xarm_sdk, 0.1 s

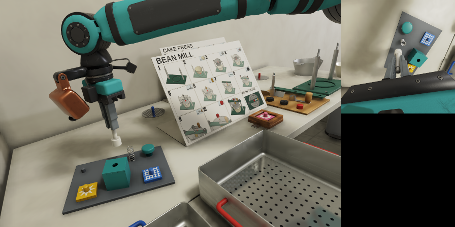R 869 -124 129, 0 0 -100, -72 70 0, 11. Camera 712 349 343, 0 -92 -40, -99 5 -11
arm.set_servo_cartesian([869.4, -124.2, 128.6, -180.0, 0.0, -134.2])
arm.set_gripper_position(84)

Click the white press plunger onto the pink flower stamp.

arm.set_servo_cartesian([806.8, -142.7, 135.4, -180.0, 0.0, -134.3])
arm.set_gripper_position(4)
